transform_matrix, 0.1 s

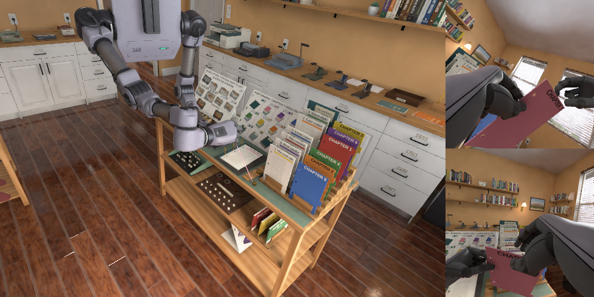R 576 117 374, -40 64 -65, 36 77 54, 23, tips 15 28 124, 22 66 125, 5 66 126, -11 40 65, -27 37 59. L 513 177 307, 98 -19 -4, -18 -82 -55, 0, tips 15 -43 124, 21 -53 125, 5 -52 125, -12 -43 55, -28 -40 51. Base. Camera 1240 -373 867, -68 47 -56, 52 85 8
right matrix: -0.843 0.357 -0.403 0.576 0.016 0.765 0.644 0.117 0.538 0.536 -0.650 0.374; gripper: 0.023; thumb: 0.015 0.028 0.124; index: 0.022 0.066 0.125; middle: 0.005 0.066 0.126; ring: -0.011 0.040 0.065; little: -0.027 0.037 0.059
left matrix: -0.075 -0.180 0.981 0.513 -0.541 -0.819 -0.192 0.177 0.838 -0.545 -0.036 0.307; gripper: 0.000; thumb: 0.015 -0.043 0.124; index: 0.021 -0.053 0.125; middle: 0.005 -0.052 0.125; ring: -0.012 -0.043 0.055; little: -0.028 -0.040 0.051
base: 0.000 0.000 0.000

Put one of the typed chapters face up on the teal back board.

right matrix: -0.837 0.361 -0.411 0.569 0.023 0.774 0.633 0.130 0.547 0.520 -0.656 0.361; index: 0.022 0.065 0.125; ring: -0.012 0.040 0.066; little: -0.027 0.037 0.058
left matrix: -0.076 -0.180 0.981 0.512 -0.541 -0.819 -0.192 0.177 0.838 -0.545 -0.035 0.307; thumb: 0.021 -0.076 0.106; index: 0.019 -0.034 0.115; middle: 0.005 -0.037 0.116
